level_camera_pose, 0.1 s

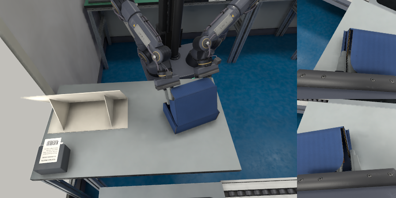R 79 746 528, 19 80 -57, -96 2 -29, 16. L 274 747 598, 21 80 -56, -92 -2 -39, 2. Base. Camera 891, -3 81 59, 100 4 0
R520686382519580443404502471016 L568687400521580444408498461002 B500500500

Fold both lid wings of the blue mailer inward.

R520686383519580443404502471016 L568687400521580444408497461003
